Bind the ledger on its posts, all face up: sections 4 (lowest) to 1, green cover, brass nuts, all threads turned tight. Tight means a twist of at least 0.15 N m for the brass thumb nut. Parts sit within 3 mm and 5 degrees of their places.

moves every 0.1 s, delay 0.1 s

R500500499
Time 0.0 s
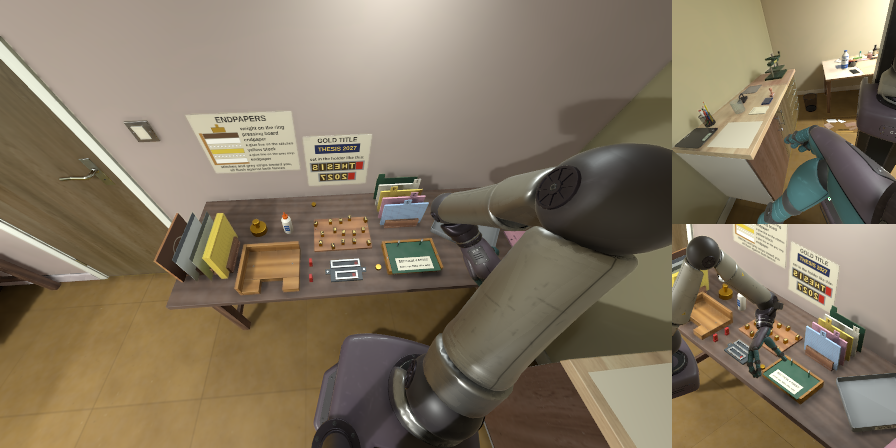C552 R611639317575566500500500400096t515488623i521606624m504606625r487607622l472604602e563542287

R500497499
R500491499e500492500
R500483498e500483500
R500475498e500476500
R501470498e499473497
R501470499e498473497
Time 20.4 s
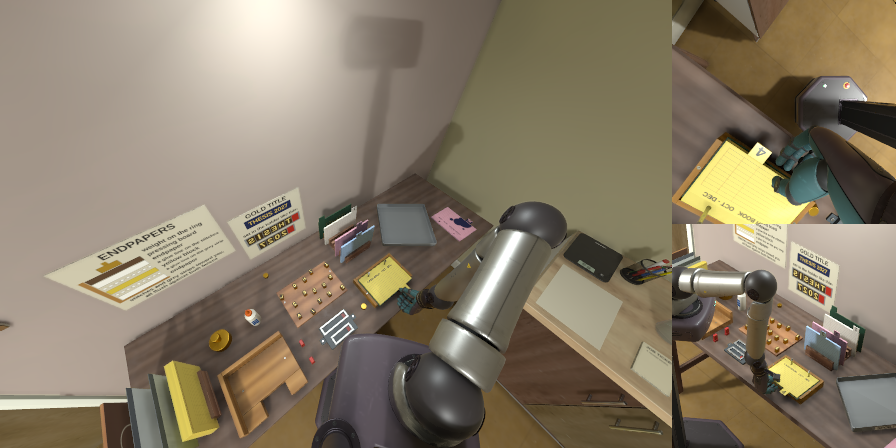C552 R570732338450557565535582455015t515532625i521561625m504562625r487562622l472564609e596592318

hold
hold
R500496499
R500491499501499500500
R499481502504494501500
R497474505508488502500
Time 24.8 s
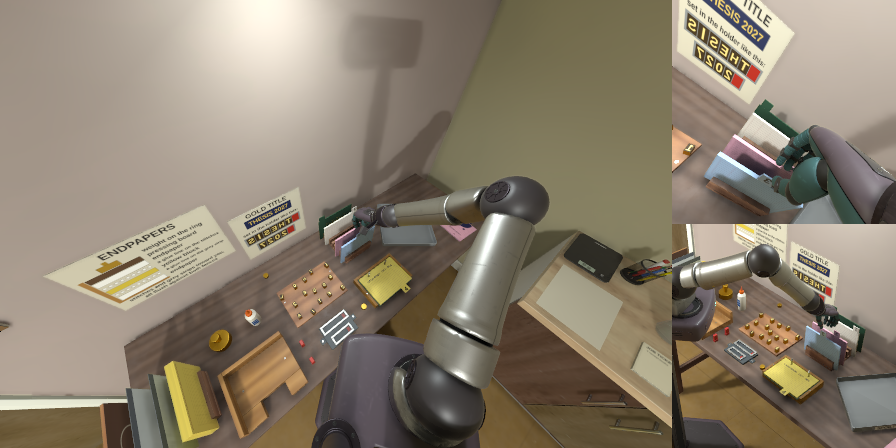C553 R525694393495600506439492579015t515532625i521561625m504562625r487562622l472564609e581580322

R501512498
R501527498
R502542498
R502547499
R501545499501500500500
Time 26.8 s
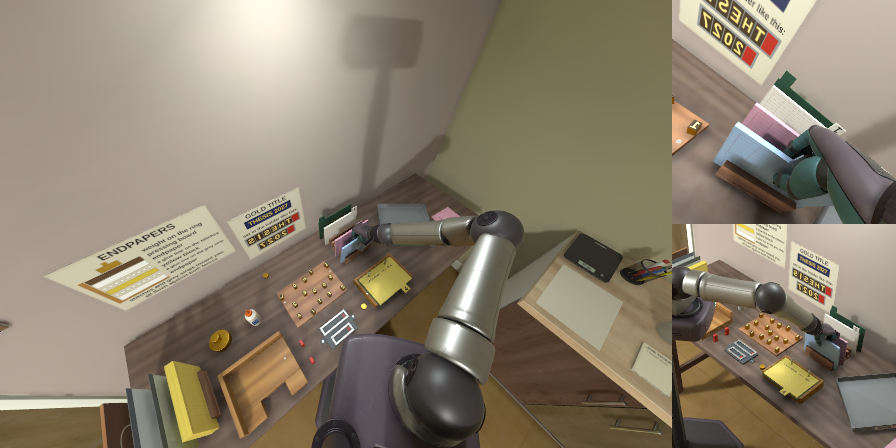C553 R525720393495600507439491579003t515537625i521555625m504555625r487555622l472554610e592608326

Ri500490496m500495497r501497499l501497499
Rm500495498
Rt502521492l501498499
Rl501498499
hold
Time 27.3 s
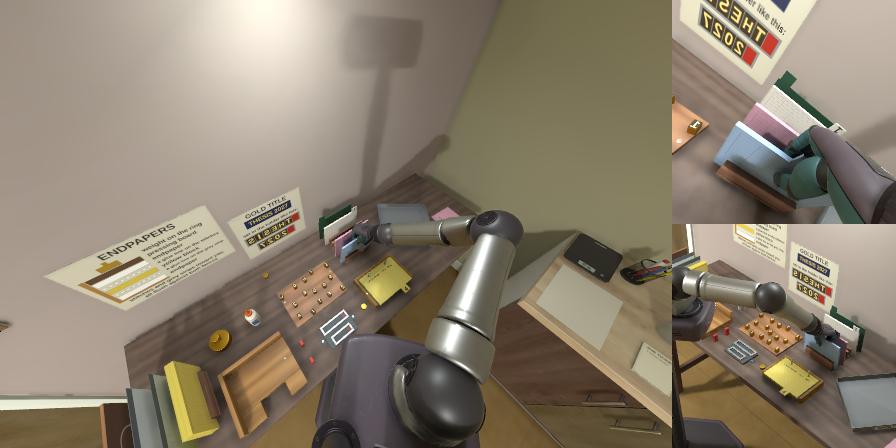C553 R525720393495600507439491579002t515538625i521555625m504555625r488555622l472554609e591608326

hold
R500496499
R500491499
R500477499
R500461499
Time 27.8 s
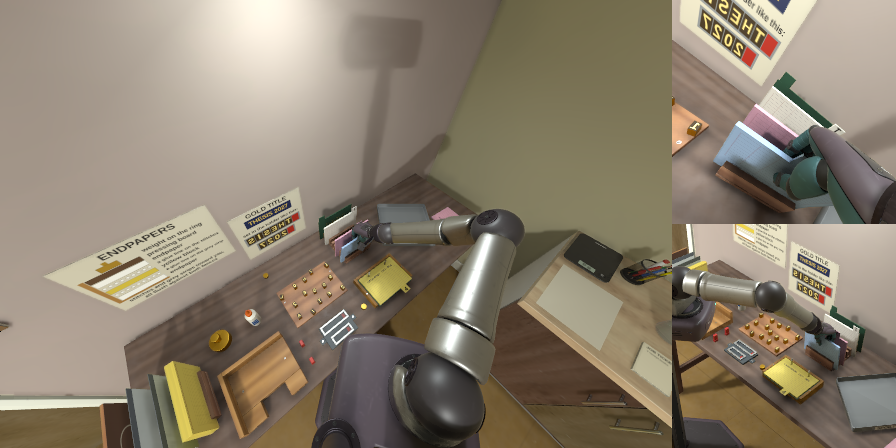C553 R525718393495600507439491579002t515538625i521555625m504555625r488555622l472554609e591607326

R500444499500500500500
R500433499
R501427499e458420482
R500426499
R501427499499501501500
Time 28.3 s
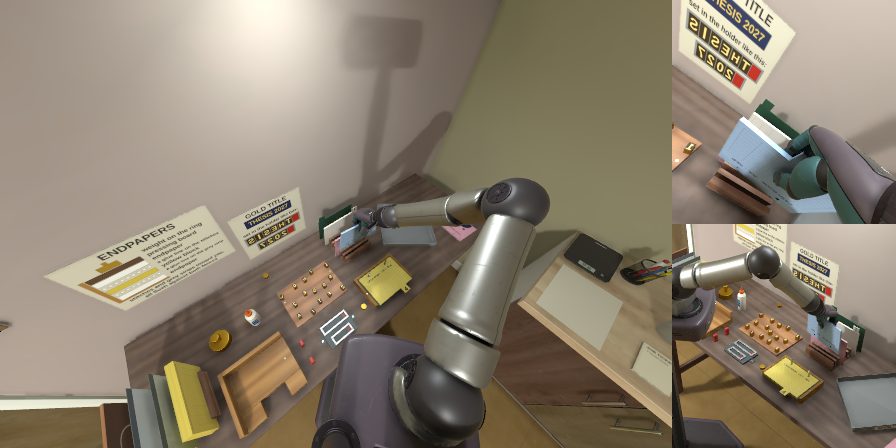C553 R525692393495600507439491579002t516538624i522556625m504555625r488554622l473553609e582580322

R502433498497503502500
R506453494492508505500
R510476491487514508500
R515498488482520512500
R517510486480524514500
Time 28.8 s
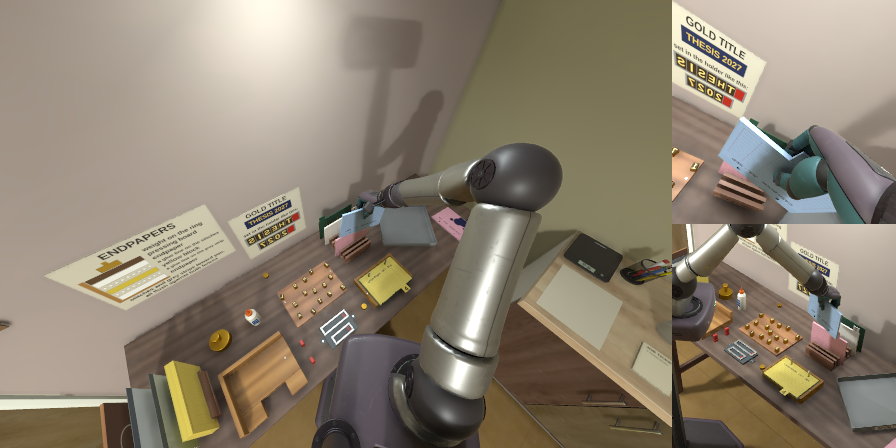C553 R527670391487599497449496586002t516538624i522556625m504555625r488554622l473553609e562556311

R518516483479526515500
R518518482479527515500t500521492i499488496r500498499
R519518482479528515500
R519519482480528514500
R519519481481529514500e503508508
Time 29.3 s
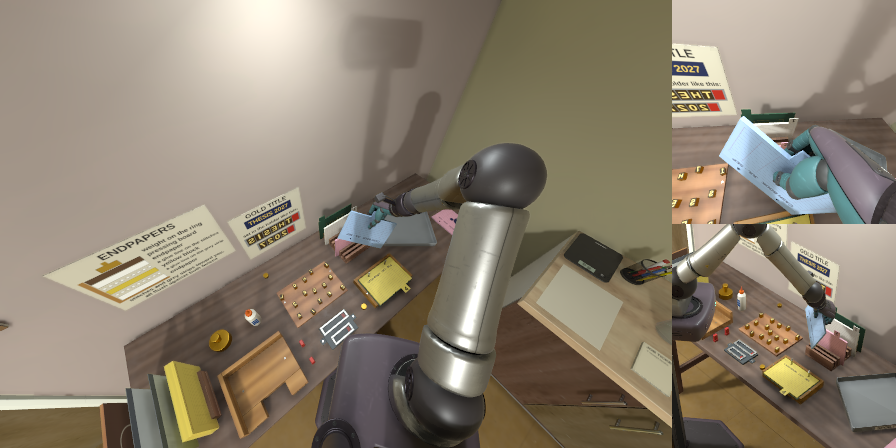C553 R534677383459588476487520597002t516539625i522556626m504555625r488554621l473553609e559558313

R518519480482529514500e506508507
R518519479483530514500e510508506
R518519479484531515500e514509504
R518519479485531515500
R518519478486531515500
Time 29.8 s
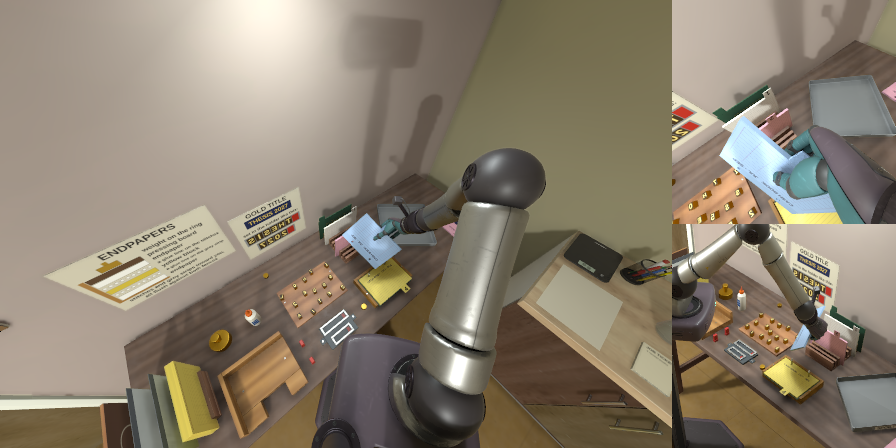C553 R541685375430569481523547585002t516539625i522556626m504555625r488554621l473553609e563561316

R518519478487531515500t499520492i498487495
R517519477487531515500
R517520477488532516500
R516519477489532517500e529515499
R515520476490532517500
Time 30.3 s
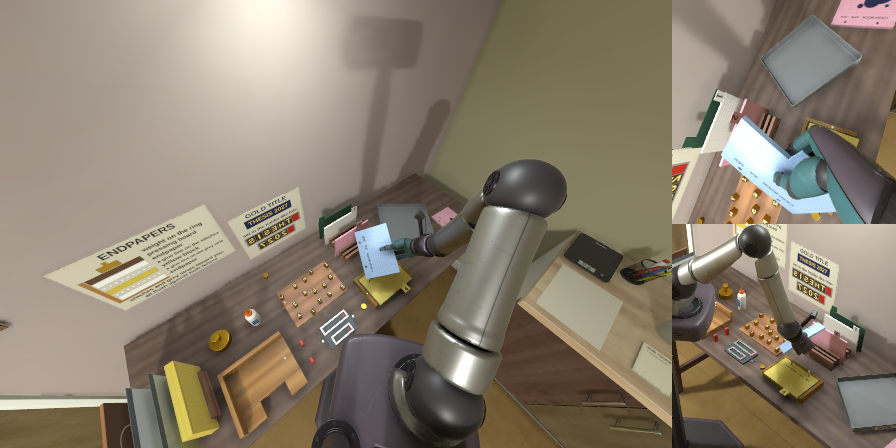C553 R548693367413548509545571555002t515539625i520556626m504555625r488554621l473553609e574566316

R515520476490531518500
R514524476490531518500
R514527477491531519500
R513531477491531519500
R513533478492530519500
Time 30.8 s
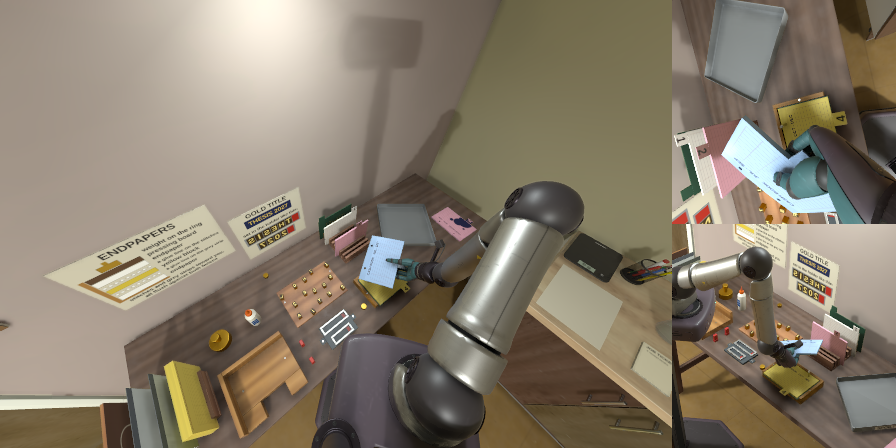C553 R554703358416527547540589520002t515539625i520556626m504555625r488554621l473553609e589577315

R511532479492528518500
R510529481493525516500
R507524485495520513500
R505520489496515510500
R503515493498509506500
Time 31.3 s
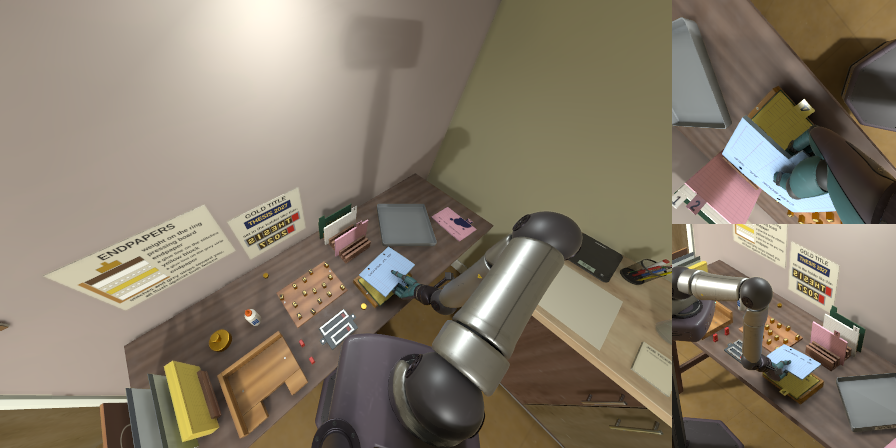C553 R560716351435514575519598498002t515539625i520556626m504555625r488554621l473553609e602595314

R501511496499504503500
R500507498
hold
R500502499
R500502499t499520492i500487494r500499500
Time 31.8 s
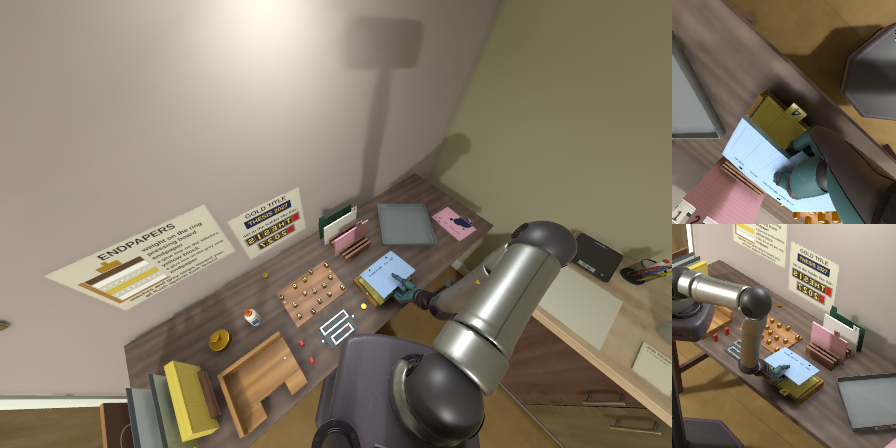C553 R561721350439513578515599495002t515539625i520556626m504555625r488554621l473553609e605601314

R500502499
hold
R499501499
hold
hold
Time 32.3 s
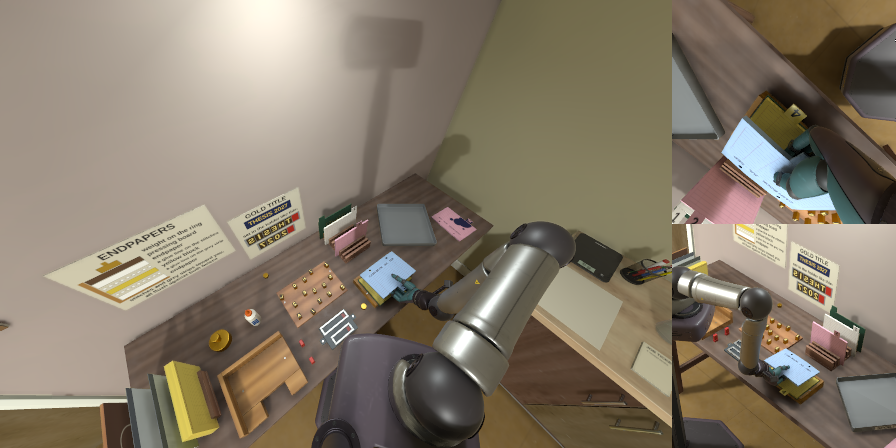C553 R561722350439513578515599495002t515539625i521556625m504555625r488554622l473553609e605602314

hold
R500499499
hold
R500502499
R500507499499501498500
R500510498498501497500
R500509498498501497500
R500507499498500498500
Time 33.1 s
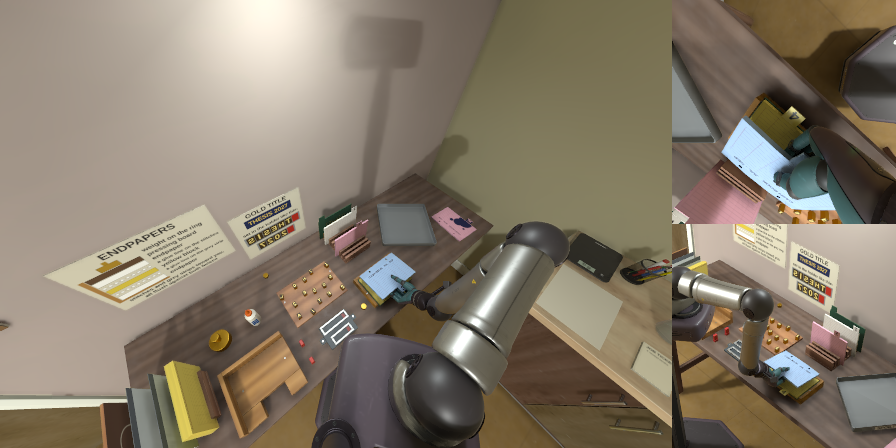C553 R561724350440516578517598494002t515539625i521556625m504555625r488554622l473553609e605604315

R500505500
R500504500
R500503500
hold
R500500501
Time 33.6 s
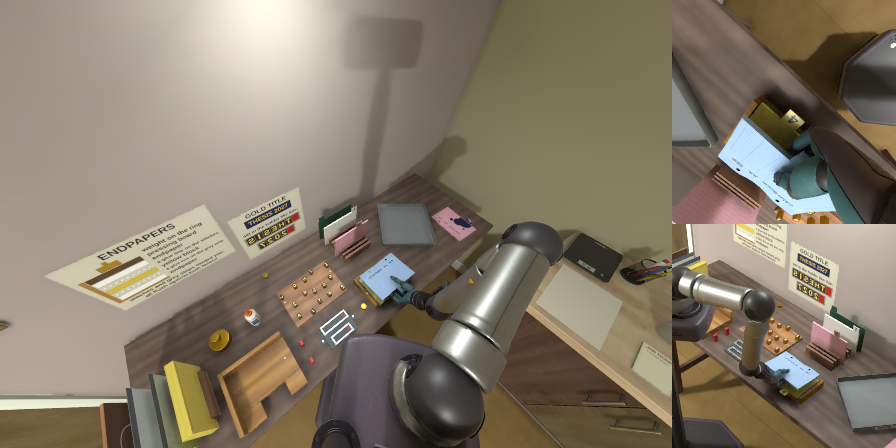C553 R561727350440518578518598492002t515539625i521556625m504555625r488554622l473553609e604605316

Rt498520492i500487495r500498499l499500500
R500499501
hold
hold
hold
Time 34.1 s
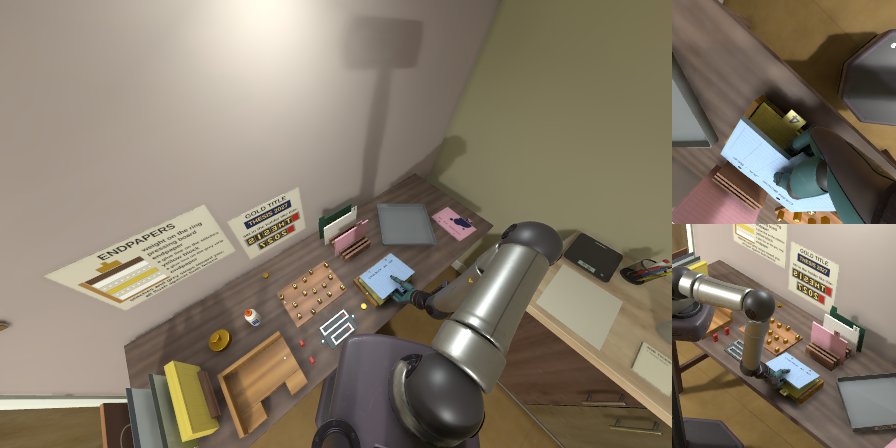C553 R561727351440518578518598492002t515538625i522556625m504555625r487554622l472553609e604605316

R500500498
Rl501499500
hold
R500499499
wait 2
R500499499498500501500t499515494i498490496m501497498
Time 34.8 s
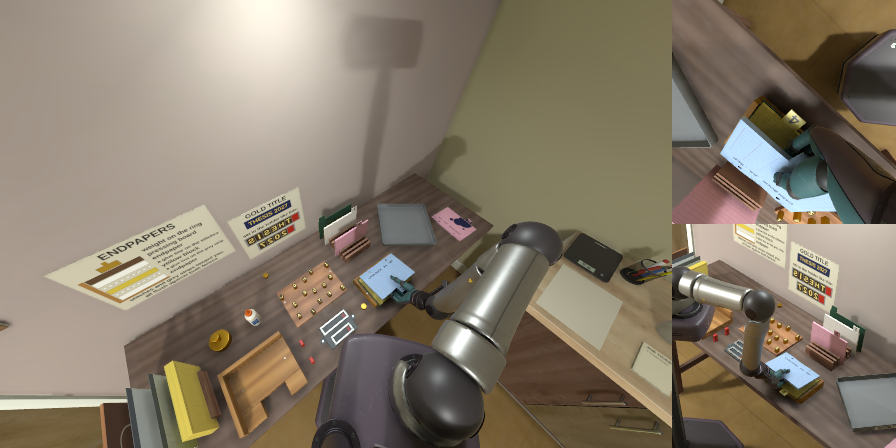C553 R561727351440518578518598492002t515538625i522556625m504555625r487554622l472553609e604605316

R500498499495501501500t499505498i499497499m500499499r500499500
R499498500490501501500t500499500i500501500m500501500r500501500l500501500
R499499500485501499500t500497500i501503500m499503500r500504500l500502500
R499500500482501494500t500496500i501505500m500505500r500505500l500506500
R499502500481501489500t500495500i500506500m500505500r500507500l500509500
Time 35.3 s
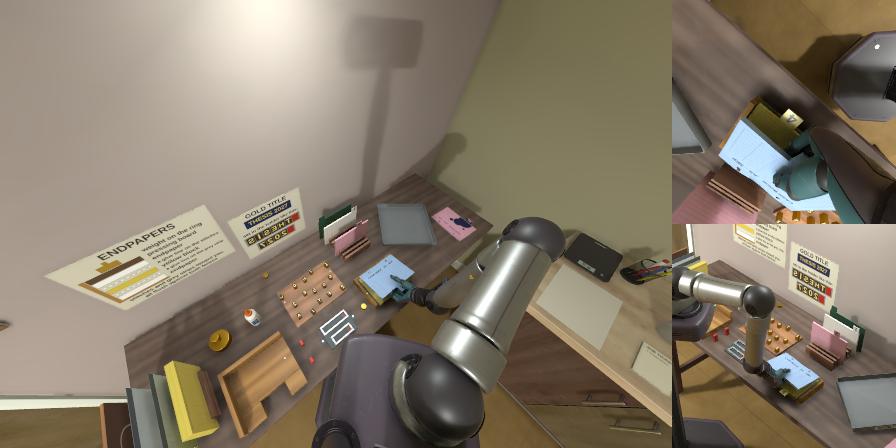C553 R561727351441526576518597481006t515536625i521558626m504557625r487555622l473553609e602601317

R499503499482500487500l500508500
R501503497483500487500t500498500i499501500l500506500
R508502488488500490500
R515500480493500494500
R521500472i500498500
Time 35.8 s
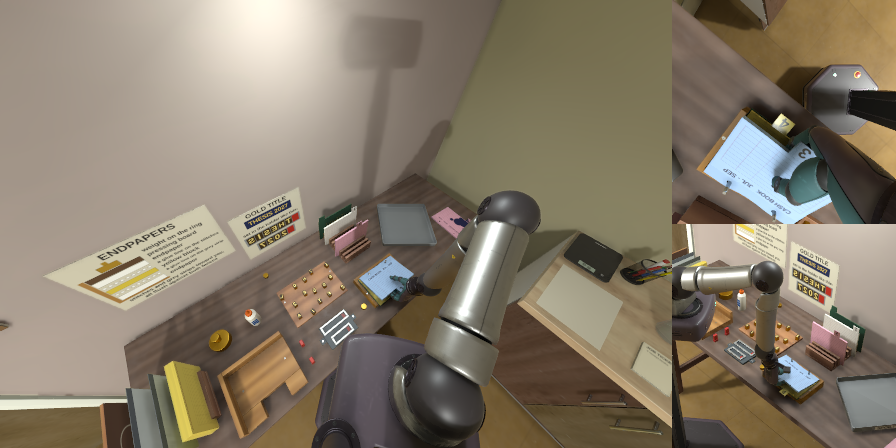C553 R562729349448555566534584457016t515532625i521563626m504562625r487562622l473564609e586590325

R524500469i500499500
R524500468
R522500469t500501500e524501484
R517499476
R511499484
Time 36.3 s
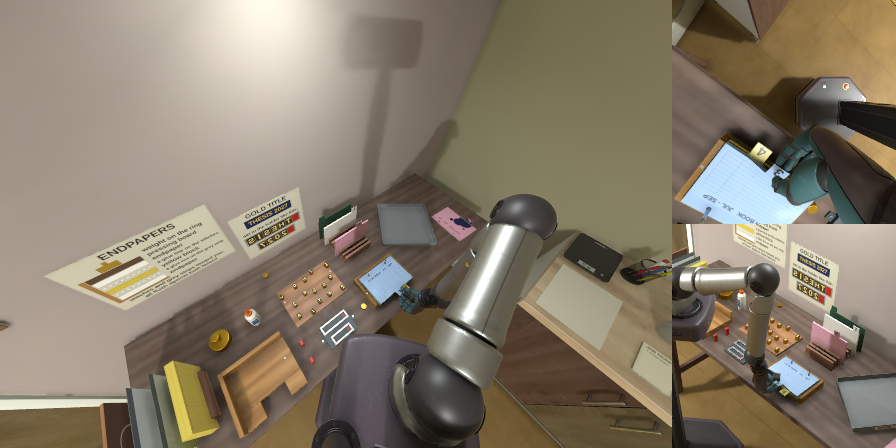C553 R572729336450557565535582455015t515532625i521562626m504562625r487562622l473564609e592590320

hold
R501500497
hold
hold
hold
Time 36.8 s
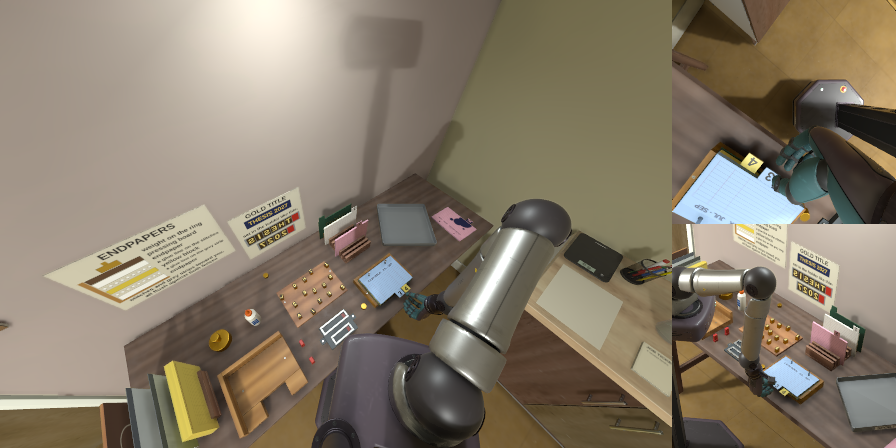C553 R575729332450557565535582455014t515533625i521562626m504562625r487562622l473564609e596590318

hold
hold
R500500500
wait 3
R499495499
R499489500500499500500
R497480504503493500500
R494473509506485500500
R488474518510475500500
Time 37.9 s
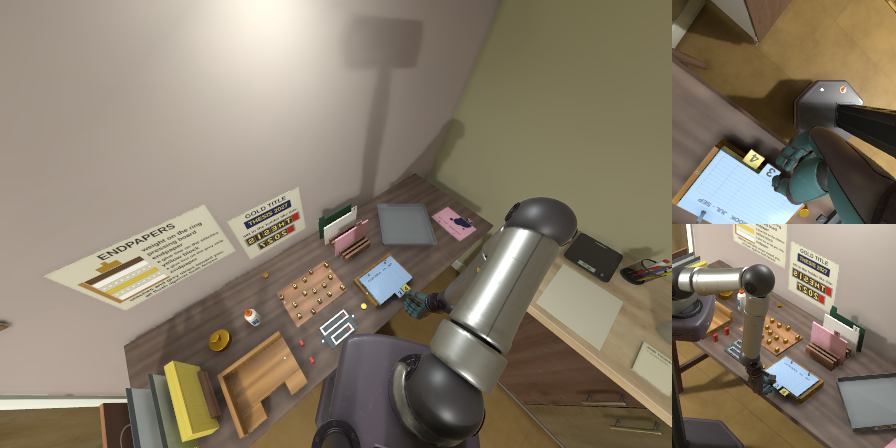C553 R575726333448557564536582456014t515533625i521562626m504562625r487562622l473564609e596586316

R483479527513467500500
R479483533516462498500
R478485534518461497500
R475485535519461496500
R475485535519462495500
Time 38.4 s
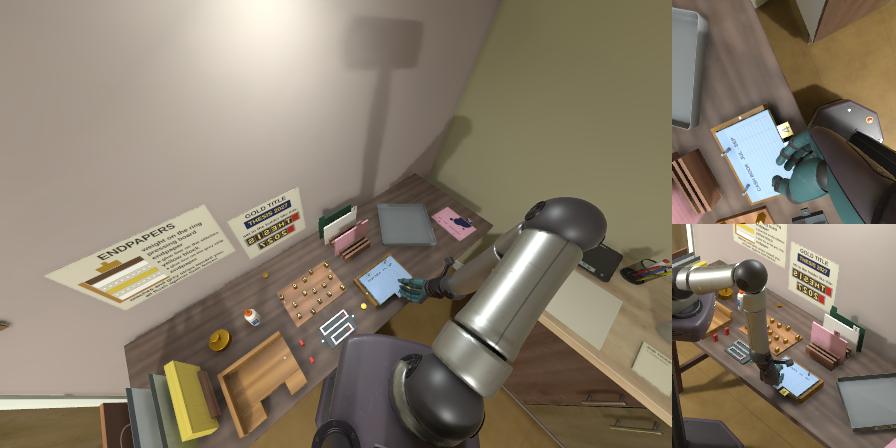C552 R566716344422547541550587496014t515533625i521562626m504562625r487562622l473564609e598581311

R475484535519462493500
R475483535520463492500
R474483535521463491500
R473482534521464490500
R472482534522465488500
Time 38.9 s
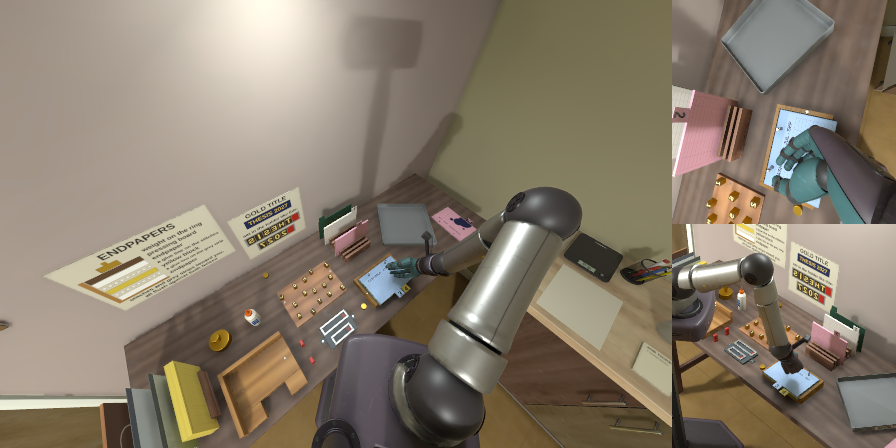C553 R554709359413549505544574551014t515533625i521562626m504562625r487562622l473564609e591580316

R471481534522466487500
R471482534522466486500
R472482534522467485500
R471481533523467484500
R471481532523468483500
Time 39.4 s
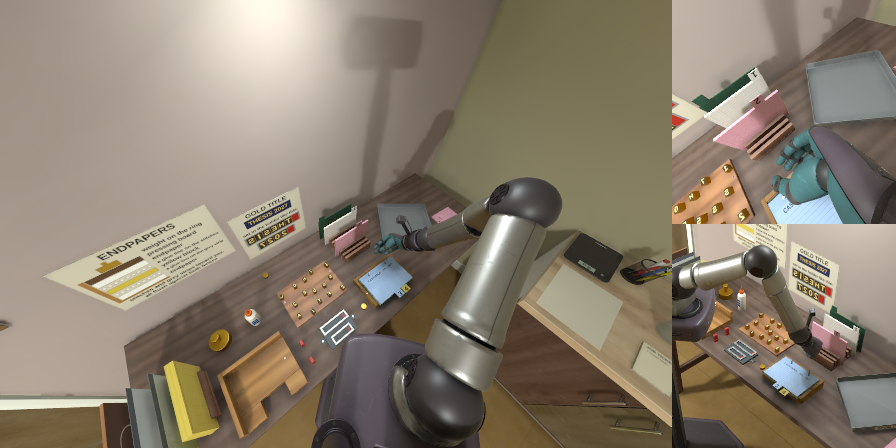C553 R542702374430568480516543589014t515533625i521562626m504562625r487562622l473564609e583578320

R470481531524469482500
R470481531524470481500
R470482531524470481500
R470483530523471480500
R472487528522473481500
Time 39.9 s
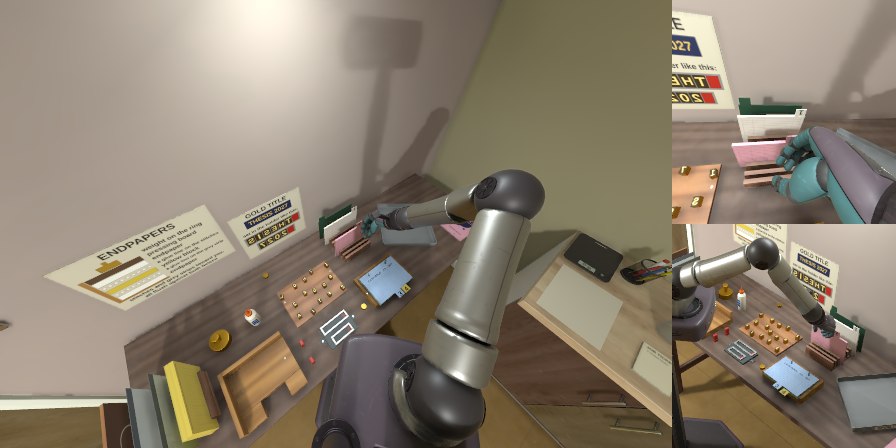C553 R529695389464592483475508597014t515533625i521562626m504562625r487562622l473564609e576576322

R474490524520476482500
R479496519517480485500
R485500514513485488500
R491504508508491493500
R497506504504496497500
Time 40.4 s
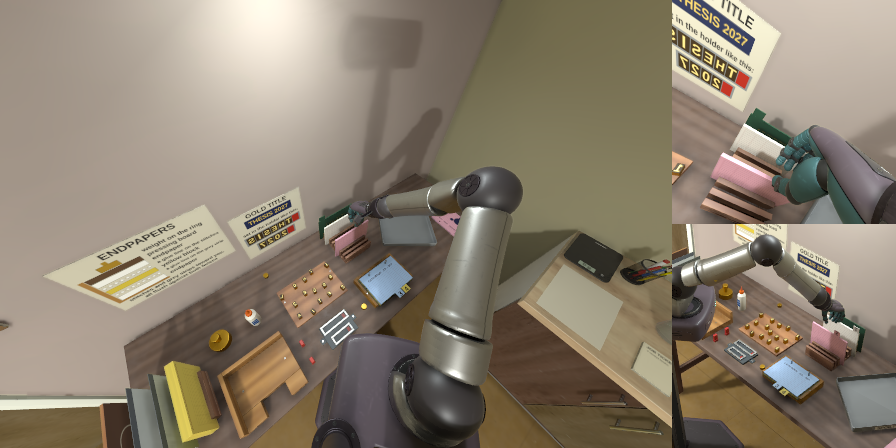C553 R520692400492600503442493581014t515533625i521562626m504562625r487562622l473564609e570577325

R499505501
R501503499
hold
hold
hold
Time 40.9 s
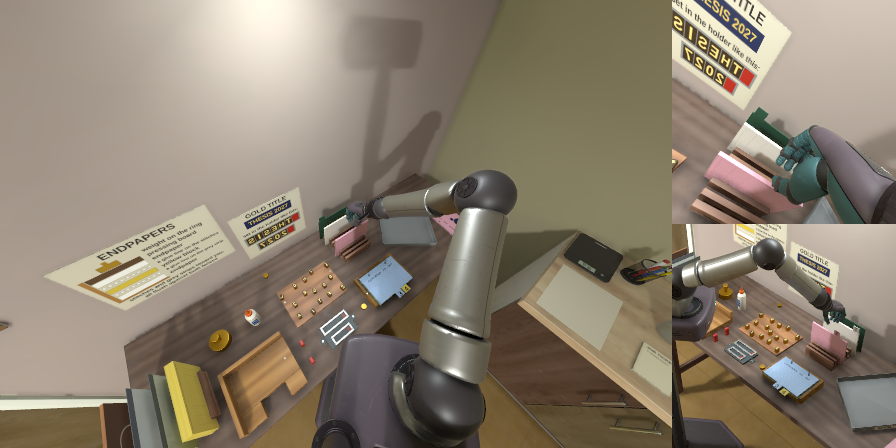C553 R519694402495600506439492579014t515533625i521562626m504562625r487562622l473564609e571580326

hold
hold
R501499498
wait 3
R501513499
R500528499500500499500
R500542499
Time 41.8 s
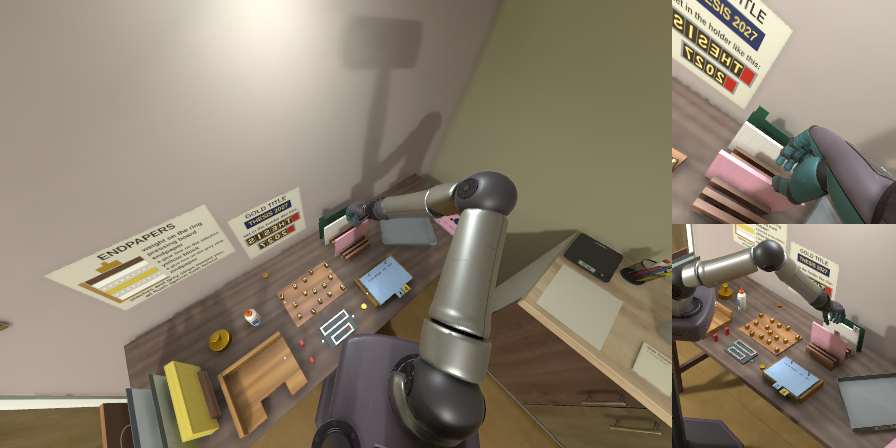C553 R519697402495600506439492579014t515533625i521562626m504562625r487562622l473564609e572581327

R500547500
R501545499500500500500
R501538499
R500527499
R499518499
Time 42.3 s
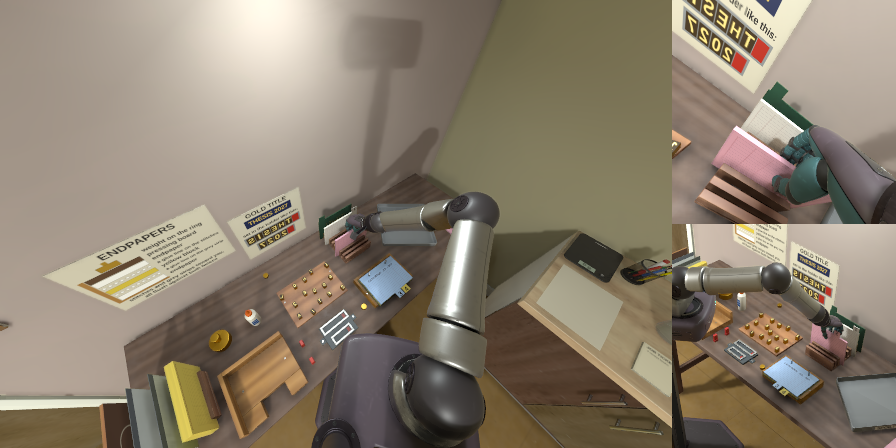C553 R519716402496600506439493579014t515533625i521562626m504562625r487562622l473564609e576599332

R500509500
hold
hold
R500499498t500506500i500494500m500495500r500495500l500495500
hold
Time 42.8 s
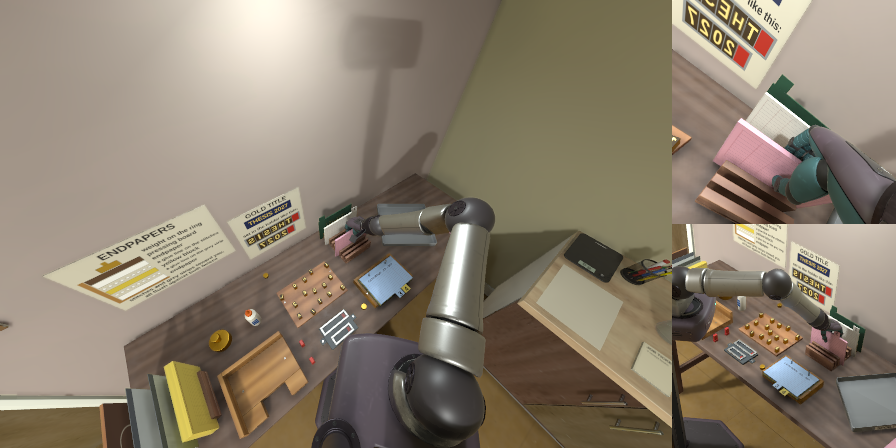C553 R518720402496600506439492579014t515533625i521561626m504562625r487562622l473564609e577605333

Rt500506500i500494500m500495500r500494500l500495500
Rt500504500i500493500m500495500r500494500l500495500
Rt500501499i500499499m500494499r500494500l500495500
Rt501507497i500496498m500499499r501498499l500494500
Rt502516494i499494496m501499498r501497499
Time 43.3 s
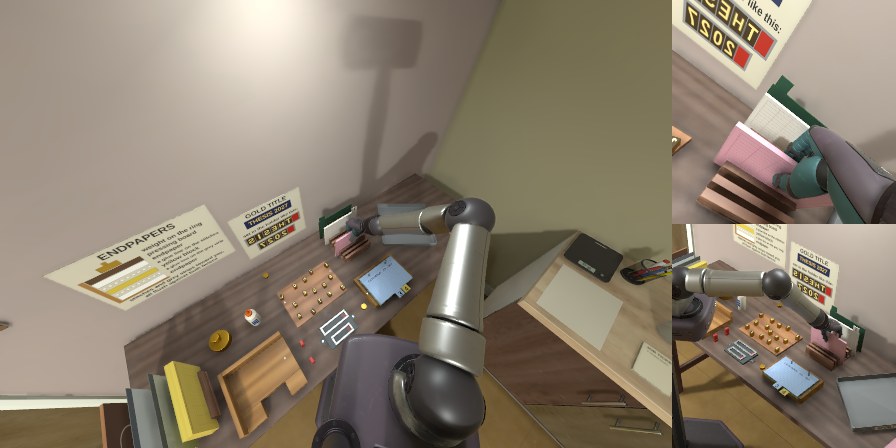C553 R518720402495600506439492579005t515535625i521555626m504555626r487554622l472555609e577604333

Rt503524491i499491496m501498498
Rt502524491i499490496r500498499
Rr500497499l501498499
Rt502522492l501497499
hold
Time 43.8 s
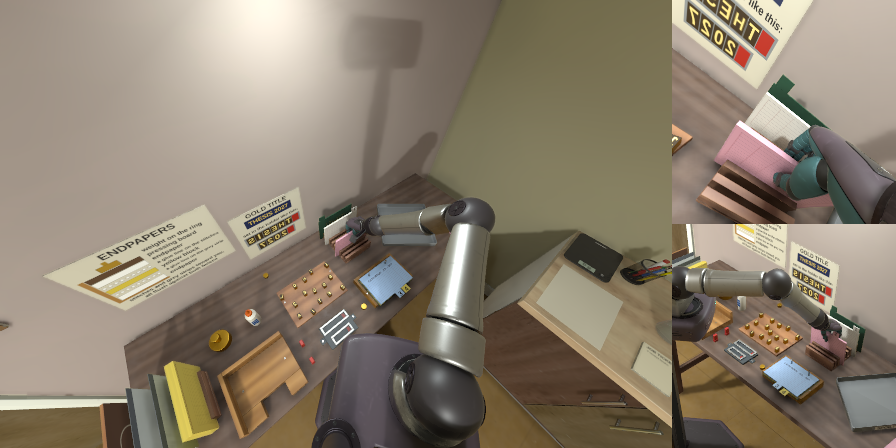C553 R518720402496600506438493578003t515538625i521555625m504555625r487555622l472554610e577605333

hold
hold
hold
R500499500
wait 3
R500496499
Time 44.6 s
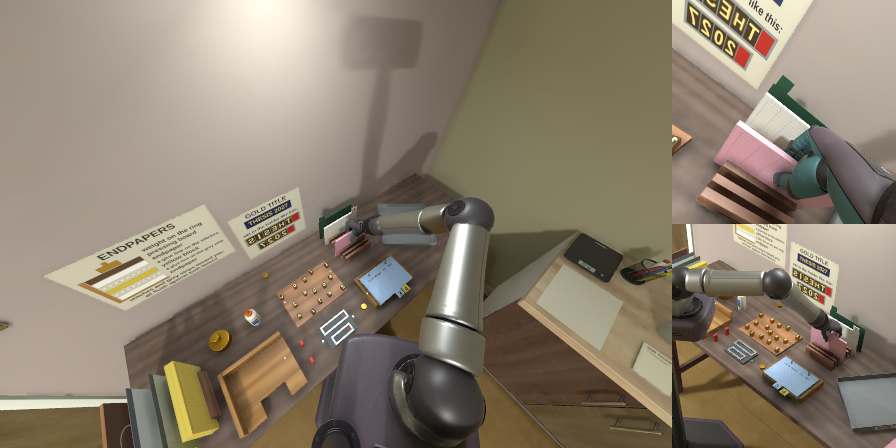C553 R518720402496600506438493578003t515537625i521555625m504555625r487555622l472554610e577604333

R500491499
R500476499
R500460499
R501445499499501501500i500491497r501496498l502497499
R503440497496503503500e472439486
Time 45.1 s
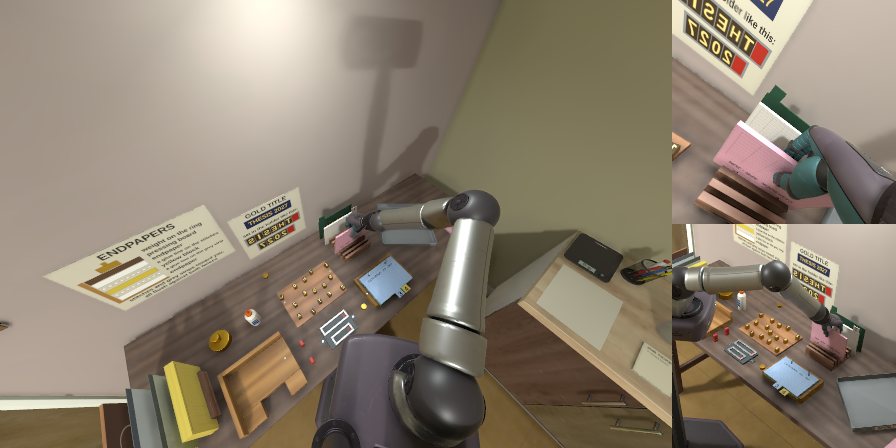C553 R518711402495600506438493578003t515538625i521555625m504555625r487555622l472554610e576598332

R508449493490507507500i499489496e466445487
R513464489483511512500i499487495r500498499l499500500
R517477485477515515500
R520486483474518516500
R521492481472520515500
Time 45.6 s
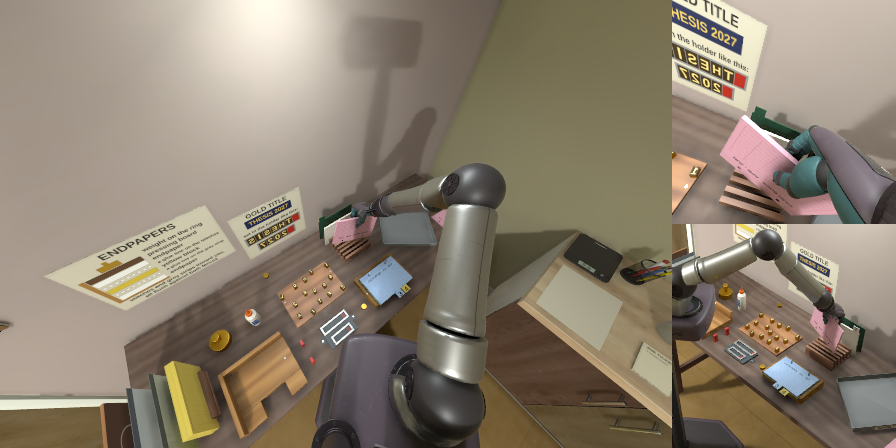C553 R522693397480597485451503587002t516539625i522556626m504555625r487553621l473552609e564576327

R522498480472522514500
R522502479473524513500
R522505479474525512500t500520492i498487495l501499500
R522506478475526511500
R522507477475528510500
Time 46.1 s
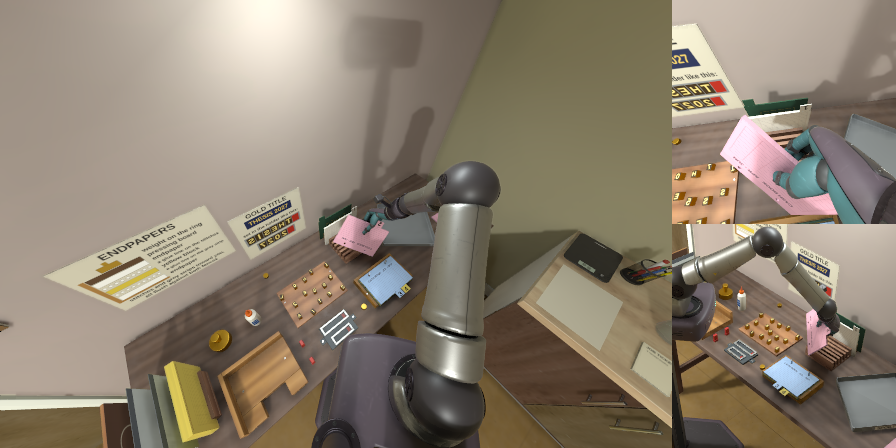C553 R531692388450577461481535592002t516539625i522557626m504555625r487553621l473552609e560575327

R522507476477529509500
R521507475478530508500e504500499
R521506475480531508500e506498497
R521506474481532508500e508497496
R521506474482532508500
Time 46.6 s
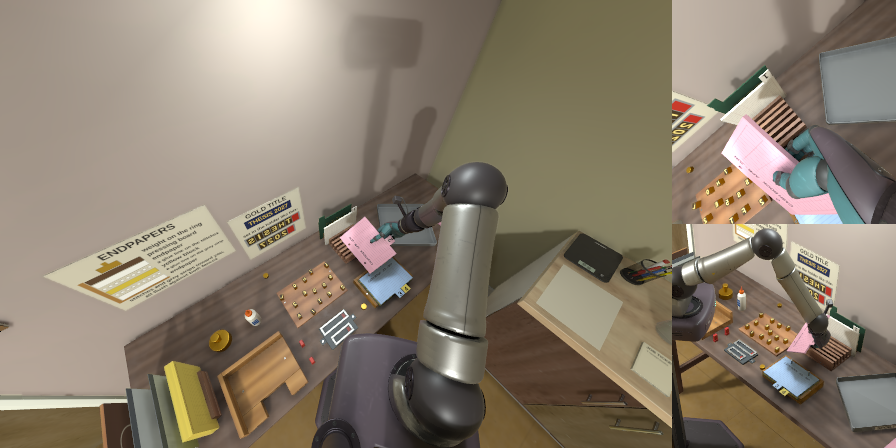C553 R539695377423555468515565575002t516539625i521557626m504555625r487553621l473551609e563576326

R520506473484533509500
R520506473485534509500
R519506473487534509500
R518507473488534509500t499520492
R517508473489534510500e524500489
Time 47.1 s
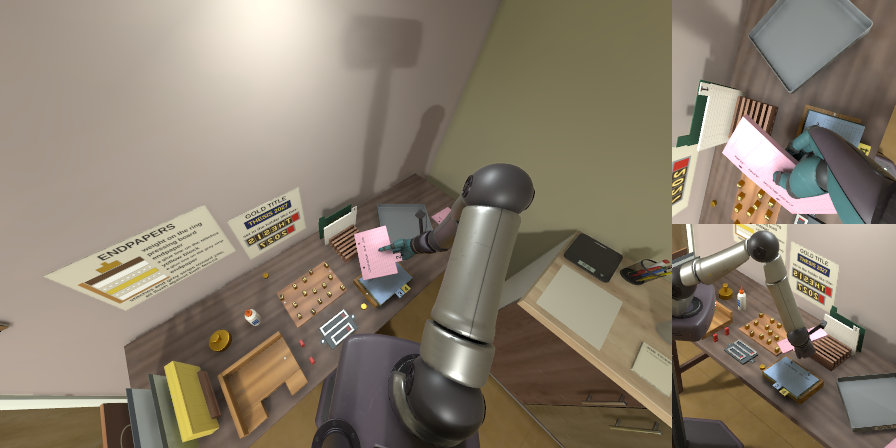C553 R547697367408539503536583542002t516539625i521557626m504555625r487553621l473551609e571573322

R517514473490535511500e528507491
R516521473491535511500e532515494
R515528473492535512500e536524496
R514531474492534512500e535530498
R513530475493533511500e531533498
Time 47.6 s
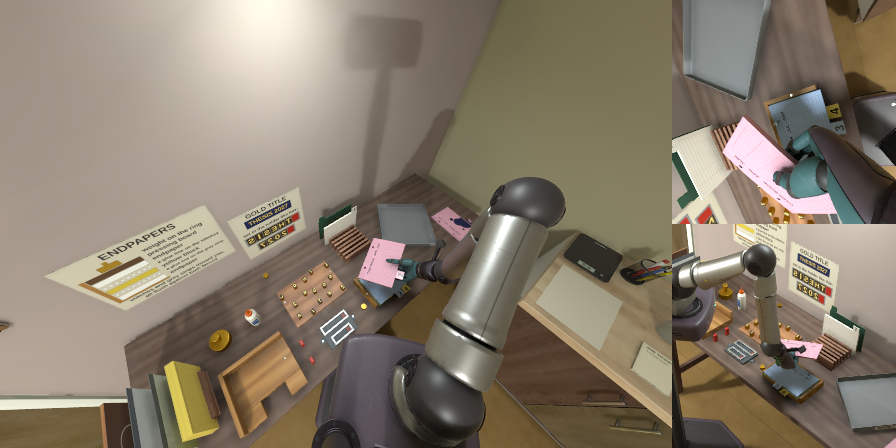C553 R555705358416526548534594508002t516539625i521557626m504555625r487553621l473552609e584577319

R511527478495530510500e525533500
R509523482496524508500
R507520487497518506500
R504515492498511504500
R501511495
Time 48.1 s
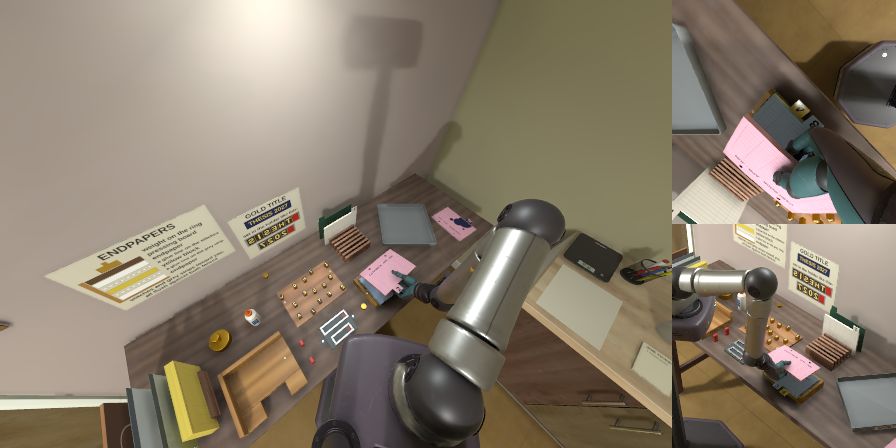C553 R560717351438521575521597490002t516539625i521557626m504555625r487553621l473552609e595591319

R500506498500502501500
R500504499
hold
R500502499
R500502499t498520492m500498500l501499499
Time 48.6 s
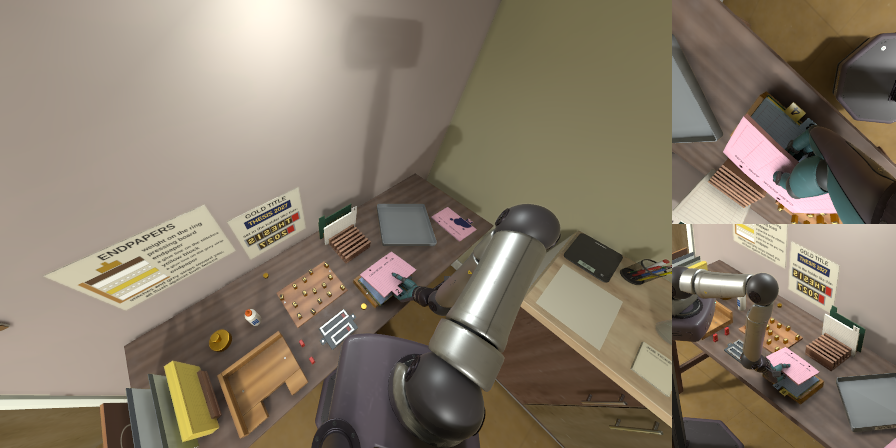C553 R561719350440520577519598489002t516539625i521557626m504555625r487553621l473552609e596595320

hold
R500501500
hold
hold
Rm500497499l501500500
hold
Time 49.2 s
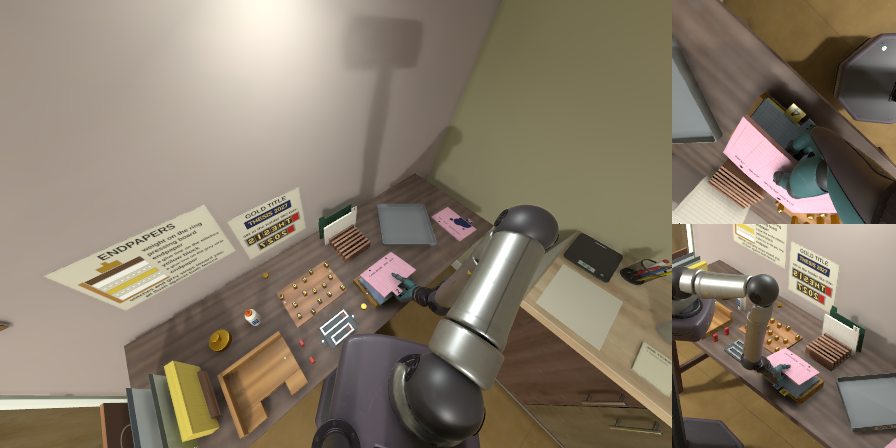C553 R561720351440520577519598489002t515539625i521557626m504556626r487553621l474551609e597596320

hold
R499504498501501497500
R500509497502502494500l499500500
R500511496501502494500
R500510497500502496500
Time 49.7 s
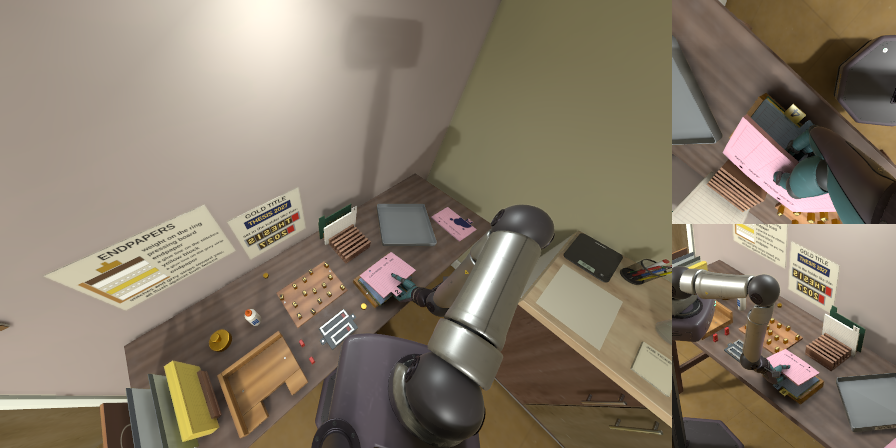C553 R561722350441521578522597490002t515539625i521557626m504556626r487553621l474552609e595598321

R500506499499501498500
R500505500
R500503500
R500502500
hold
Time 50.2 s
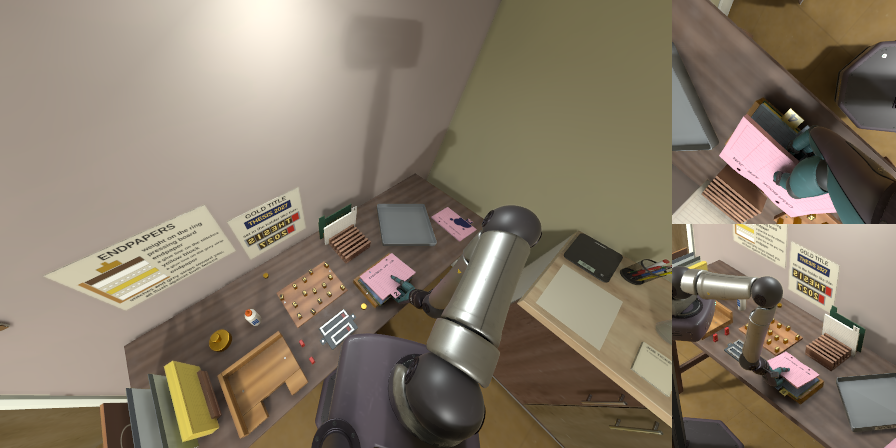C553 R561725350443524579526596489002t515539625i521557626m504556626r487554621l473553609e594600323

R500500501
Rt498519492i499486494r501499500l501499499
R499499501
hold
R500499499
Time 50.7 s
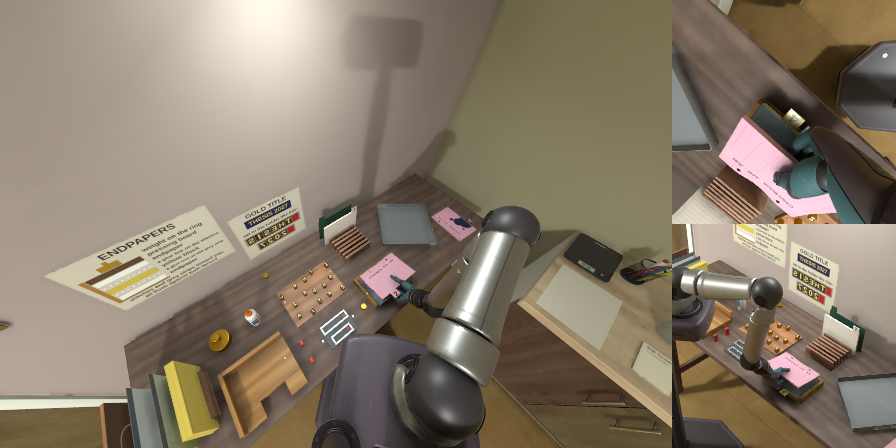C553 R561726351443524579525596489002t515539625i521556626m504555626r488554622l473552609e593601324

Ri499487495r500498499l501500500
hold
hold
hold
R500499499499500501500t499515495i499490497m500498499l499500500
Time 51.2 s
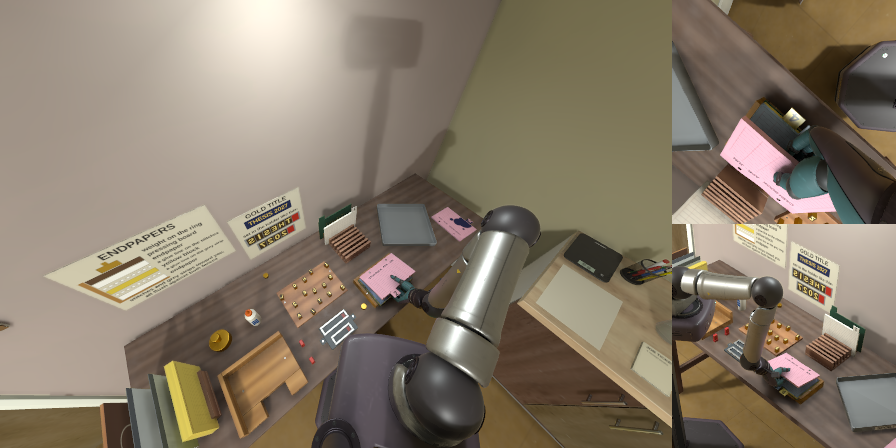C553 R561725351443524579526596489002t515539625i521556626m504555626r488554622l474553609e593601324

R500499499496500502500t499505499i500497499m500499500r500499500l499500500
R500498499491500504500t500499500i500501500m500501500r500501500l500501500
R500498500486501504500t500497500i500503500m500503500r500503500l501503500
R500499500483501499500t500495500i500505500m500505500r500505500l500505500
R500501500481501493500t500495499i500505499m500506499r500507500l500507500
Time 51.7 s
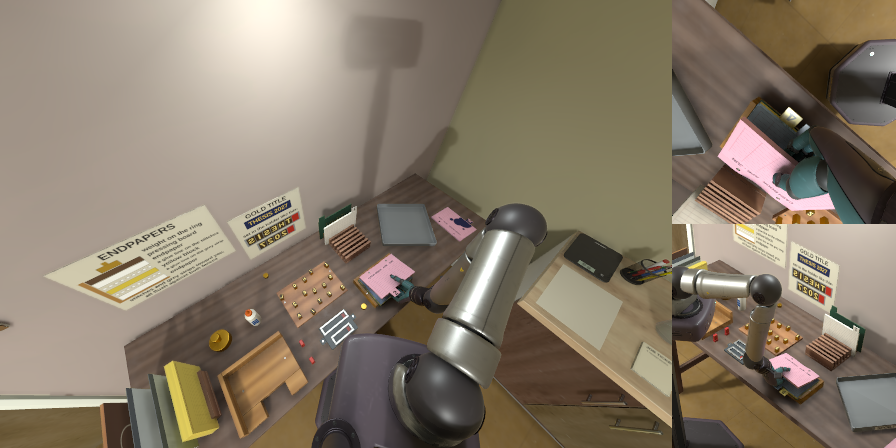C553 R561725351442529576522595479006t515536625i521558626m504557626r488555622l473554609e594597322

R500503498482500489500i500503499m500503499l498507500
R502503495484500488500t500499500m500501500r500503500l500506500
R509502487489500491500i500499500l500503500
R516500478494500495500
R522499471
